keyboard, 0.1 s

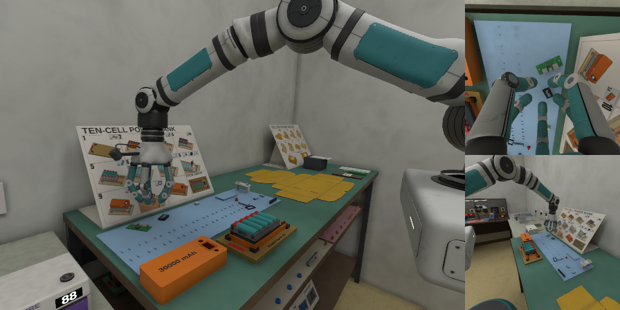R -210 219 591, 1 99 -10, 3 10 99, 39, tips 0 -28 146, 27 -9 147, 16 22 146, -16 22 147, -26 -8 146. Base. Camera 305, 1 16 99, 100 -3 0

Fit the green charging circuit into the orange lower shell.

> a6 f7 w1 e3
